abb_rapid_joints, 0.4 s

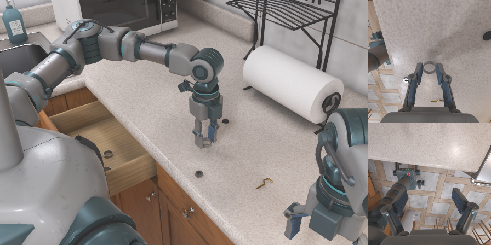R joints 10 107 20 133 -59 97 -134, 288 -351 1091, 0 0 -100, 0 -100 0, 96. L joints 103 28 -98 98 97 -85 -30, 495 81 952, 1 0 -100, 99 -16 1, 31. Torso joints 318. Base. Camera -76 -456 1573, 55 60 -59, 72 -69 -3
T_ROB_R: MoveAbsJ [10.4,107.2,19.8,132.5,-59.3,96.8,-133.6], vmax, fine, tool0;
T_ROB_R: g_MoveTo 96.0;
T_ROB_L: MoveAbsJ [103.0,28.1,-97.7,97.8,97.1,-85.5,-30.4], vmax, fine, tool0;
T_ROB_L: g_MoveTo 31.3;
Set_torso [318.2];
Set_base [0.0,0.0,0.0];

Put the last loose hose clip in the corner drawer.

T_ROB_R: MoveAbsJ [10.6,107.4,20.0,132.4,-59.0,96.9,-133.6], vmax, fine, tool0;
T_ROB_L: MoveAbsJ [106.5,43.0,-98.0,107.5,98.6,-87.8,-35.6], vmax, fine, tool0;
T_ROB_L: g_MoveTo 22.3;
Set_torso [316.1];
